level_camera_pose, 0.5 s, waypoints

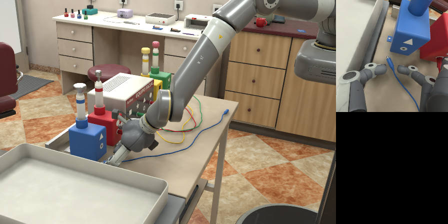R -144 619 985, -60 76 24, 23 -13 97, 24, tips 0 -25 157, 30 125 157, 0 23 160, -30 126 156. Camera 651, 2 42 91, 100 -5 0
R464655496440576524523487597024t500500500i500500500m500500500r500500500

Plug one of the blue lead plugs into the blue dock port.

R462661497440576524522487597010t500506501i500499501m500491500r500499501
